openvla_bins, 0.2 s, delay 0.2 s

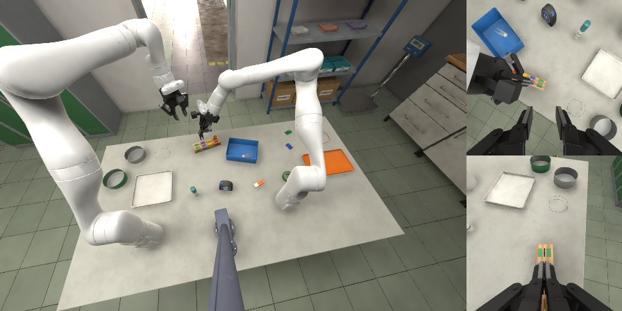R -176 -134 857, -50 63 60, -40 -78 48, 1. L -252 -196 734, 11 62 77, -73 58 -36, 36. Camera 811, 0 -53 -85

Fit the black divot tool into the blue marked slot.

128 130 131 128 128 128 0 128 128 128 128 128 128 108
